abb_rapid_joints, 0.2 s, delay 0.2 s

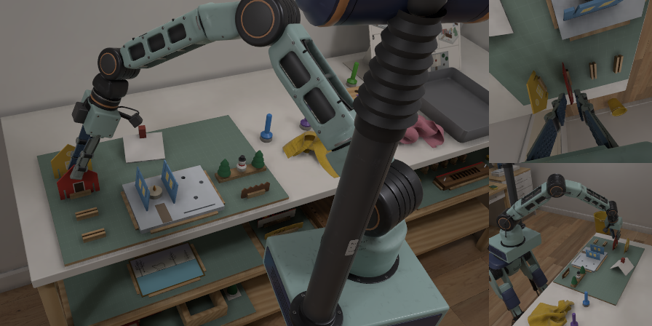R joints -26 50 26 79 4 40 -62, 446 515 100, -8 43 -90, -98 -18 0, 22. Torso joints 343. Base. Camera -451 427 884, 71 -26 -66, -27 -96 8
MoveAbsJ [-26.0,50.3,25.8,79.4,4.2,39.6,-62.5], vmax, fine, tool0;
g_MoveTo 22.0;
Set_torso [342.8];
Set_base [0.0,0.0,0.0];

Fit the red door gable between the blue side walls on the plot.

MoveAbsJ [-26.5,51.2,25.6,79.2,4.0,38.7,-62.4], vmax, fine, tool0;
Set_base [-0.1,0.1,0.0];
